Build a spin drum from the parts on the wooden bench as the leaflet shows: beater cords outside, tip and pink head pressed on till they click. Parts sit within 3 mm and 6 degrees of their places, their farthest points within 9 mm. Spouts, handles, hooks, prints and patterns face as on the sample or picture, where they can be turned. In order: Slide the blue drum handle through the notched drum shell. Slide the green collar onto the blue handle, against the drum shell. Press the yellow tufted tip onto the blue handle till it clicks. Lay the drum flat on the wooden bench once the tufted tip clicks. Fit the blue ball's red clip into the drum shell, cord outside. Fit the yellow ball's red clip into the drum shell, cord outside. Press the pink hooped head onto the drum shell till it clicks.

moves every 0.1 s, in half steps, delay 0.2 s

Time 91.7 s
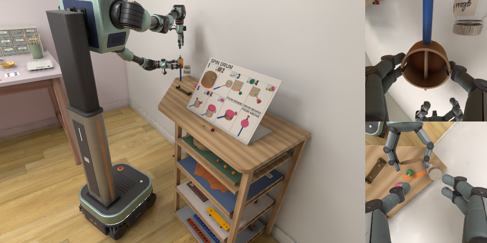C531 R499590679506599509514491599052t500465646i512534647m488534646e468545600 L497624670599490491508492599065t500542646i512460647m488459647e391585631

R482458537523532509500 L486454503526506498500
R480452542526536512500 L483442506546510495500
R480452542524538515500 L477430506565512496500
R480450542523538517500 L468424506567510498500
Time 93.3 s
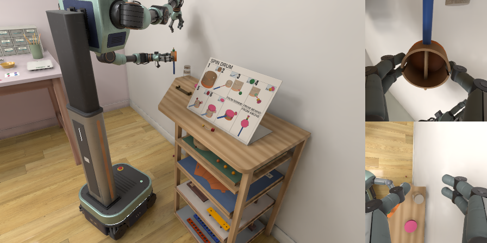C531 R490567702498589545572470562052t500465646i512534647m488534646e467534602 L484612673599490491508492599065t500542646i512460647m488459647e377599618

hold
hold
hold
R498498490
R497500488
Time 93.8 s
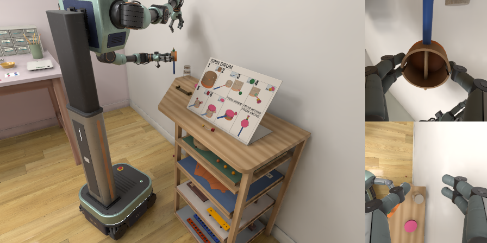C531 R490567703498589545572470562052t500465646i512534647m488534646e467533602 L484612674599490491508492599065t500542646i512460647m488459647e377599618

hold
hold
hold
R493500481500492498500t500493500i500507500m500507500
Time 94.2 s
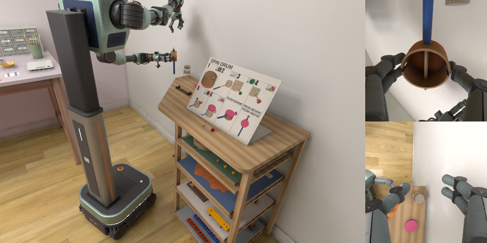C531 R490567702498589545572470562052t500465646i512534647m488534646e467536602 L484612674599490491508492599065t500542646i512460647m488459647e377599618

R489506466497484497500t500491500i500509500m500509500
R491514447495474495500
R497516429496466491500
R512522415497464488500m500502500
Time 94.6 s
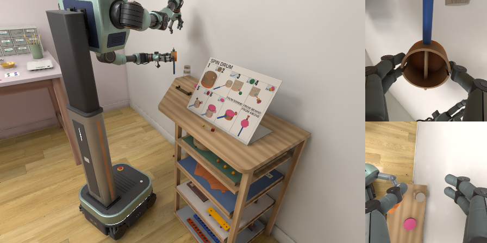C531 R489569696495590543564470571066t500458646i512541647m488541646e466546601 L484612674599490491508492599065t500542646i512460647m488459647e377599618

R526528407501464485500
R541536401501464479500
R552542401502466475500
R556550402502466473500
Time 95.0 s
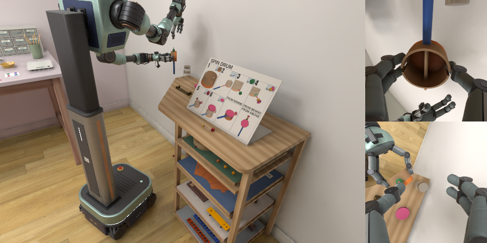C531 R494575676495591542538463585069t500456646i512543647m488542646e466566593 L484612674599490491508492599065t500542646i512460647m488459647e377599618

R555556404499466471500
R547566406497468472500
R537574408493468473500
R525582409489468474500
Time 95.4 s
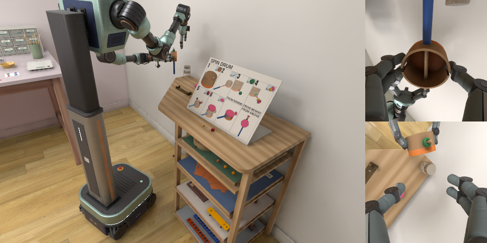C531 R506588656503591542508458590069t500456646i512543647m488542646e468584579 L485612673599490491508492599065t500542646i512460647m488459647e377599618

R512586415486470479500
R496588419484472485500
R484592419481474490500
R473588424480478495500
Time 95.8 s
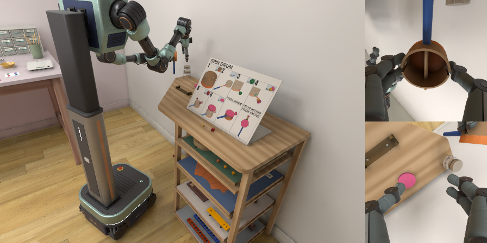C531 R509607637509593535480467592069t500456646i512543647m488542646e466597562 L485612673599490491508492599065t500542646i512460647m488459647e377599618

R465586424481480499500
R463574433482482502500
R465564441484486502500
R470548454488490503500
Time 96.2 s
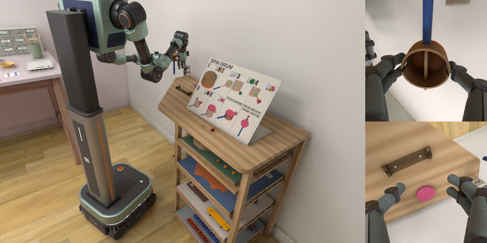C531 R503626620506597523465480591069t500456646i512543647m488542646e458605549 L484612673599490491508492599065t500542646i512460647m488459647e377599618

R478534468490492502500
R487520481
R494506493498498500500
hold
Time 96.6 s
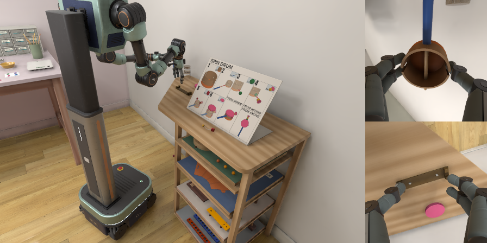C531 R498634613504599517459486590069t500456646i512543647m488542646e453607543 L484612673599490491508492599065t500542646i512460647m488459647e377599618

R498498499
hold
B505503503
B515511508
B526519514
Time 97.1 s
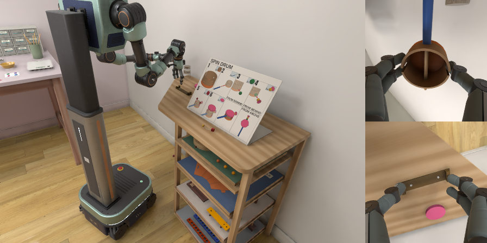C531 R498634613503599517459486590069t500456646i512543647m488542646e453607544 L484612674599490491508492599065t500542646i512460647m488459647e377599619

B529522516
B524518514
B513509507
hold
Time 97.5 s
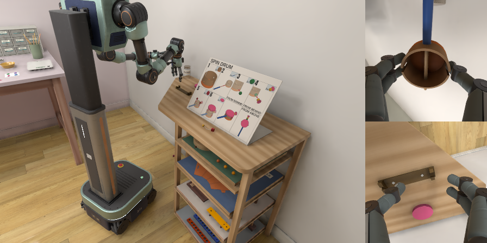C531 R494635631503599517455486588069t500456646i512543647m488542646e452607561 L479612692599490496504492600065t500542646i512460647m488459647e373599633

B499499500
B499500501
B502501502
R498502517498500500500 Lt500480497i500514499m500515498 B504503502
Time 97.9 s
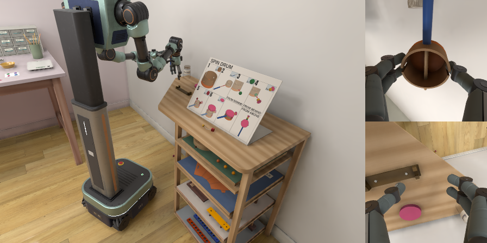C531 R494634632503598517455486588069t500456646i512543647m488542646e452607561 L477611692599490496503492600065t500542646i512460647m488459647e373599633

B506504502
B506505503
B506504504
B506504503
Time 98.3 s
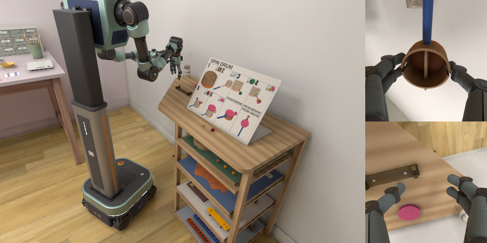C531 R493635638502599516454487588069t500456646i512543647m488542646e453607565 L477613698599490497502492600065t500542646i512460647m488459647e372599636

B506505503
B507506504
B508505505
B509505505
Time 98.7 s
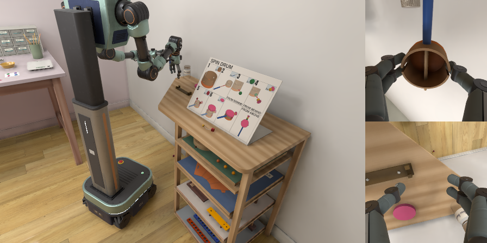C531 R492634641502599517453486587069t500456646i512543647m488542646e452607569 L475612700599490498501492600065t500542646i512460647m488459647e371599639

B509506505
B509507505
B508506505
B508506504
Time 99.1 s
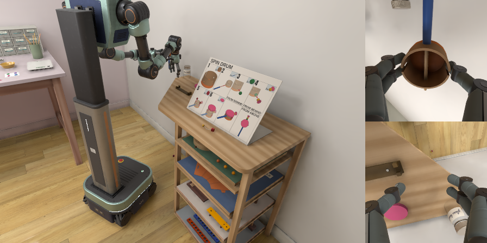C531 R491635648502599516452486587069t500456646i512543647m488542646e452607575 L472612707600490500500492600065t500542646i512460647m488459647e370599644

B508506504
B509506505
B508506505
R500498500 B508506504
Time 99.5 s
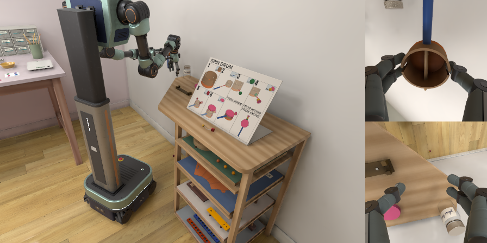C531 R489634653502599517451486586069t500456646i512543647m488542646e451607580 L470612712599490501498492600065t500542646i512460647m488459647e368599648

B507505504
B507505504
B506505504
B506504503
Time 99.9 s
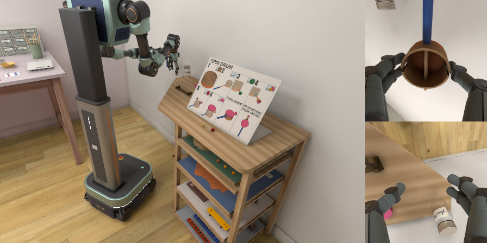C531 R487634659501599517449486585069t500456646i512543647m488542646e451607585 L467612718599490502497492600065t500542646i512460647m488459647e367599652

B505503503
B505503503
B504503502
B503502501
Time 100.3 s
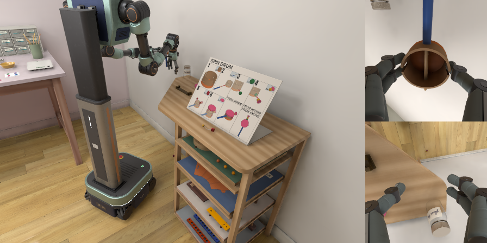C531 R486634663501599517449486585069t500456646i512543647m488542646e450607589 L466612722599490503496492600065t500542646i512460647m488459647e366599654

B502502501
hold
hold
hold
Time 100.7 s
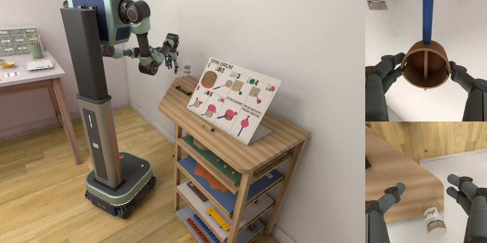C531 R486634665501599517448486584069t500456646i512543647m488542646e450607590 L465612724599490504495492600065t500542646i512460647m488459647e365599656

hold
B501500501
B501501501
B502501501
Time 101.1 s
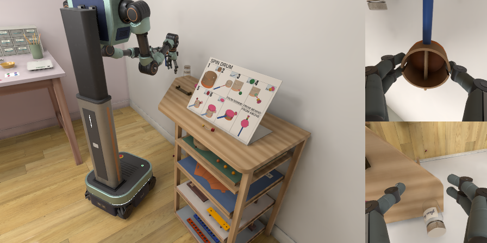C531 R486634665501599517448486584069t500456646i512543647m488542646e450607590 L465612724599490504495492600065t500542646i512460647m488459647e365599656

B502501501
B502502501
B502502501
B502502501
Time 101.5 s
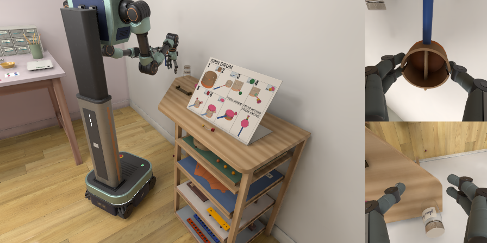C531 R485634666501599517448486584069t500456646i512543647m488542646e450607592 L464612725599490504495492600065t500542646i512460647m488459647e365599657

B503502502
B503502502
B503502502
B503502502
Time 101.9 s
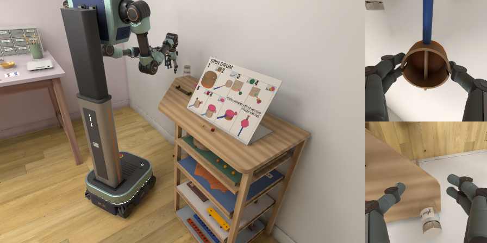C531 R485634668501599517448486584069t500456646i512543647m488542646e450607593 L463612726599490505495492600065t500542646i512460647m488459647e364599658

B504502502
B504503502
B504503502
B504503502
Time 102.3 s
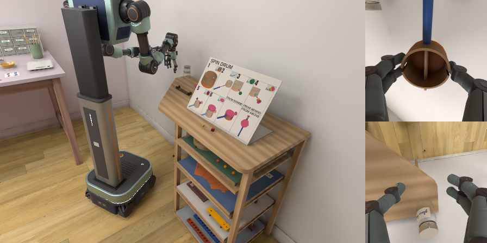C531 R484634670501599517447486584069t500456646i512543647m488542646e449607596 L462612729599490505494492600065t500542646i512460647m488459647e363599660

B504503502
B504503502
B504503503
B505503503
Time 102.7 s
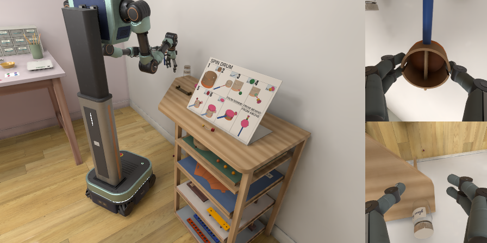C531 R483634673501599517447486583069t500456646i512543647m488542646e449607598 L461612732599490506493492599065t500542646i512460647m488459647e363599662

B505503502
B504503502
B504503502
B504503503
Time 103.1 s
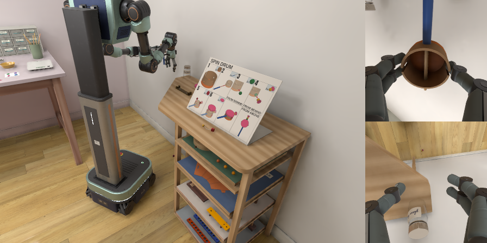C531 R482634676501599517446486583069t500456646i512543647m488542646e449607601 L460612734599490506493492599065t500542646i512460647m488459647e362599664

B505503503
B504503502
B504503502
B504503502
